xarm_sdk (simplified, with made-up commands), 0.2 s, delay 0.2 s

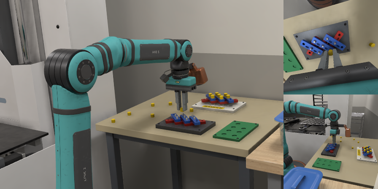R 655 113 71, 0 0 -100, -21 98 0, 15. Camera -495 -1001 549, 63 74 -25, 74 -66 -8
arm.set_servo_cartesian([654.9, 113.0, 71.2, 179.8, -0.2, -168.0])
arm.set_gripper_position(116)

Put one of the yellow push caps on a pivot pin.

arm.set_servo_cartesian([656.5, 110.3, 66.3, 180.0, 0.0, -167.9])
arm.set_gripper_position(0)
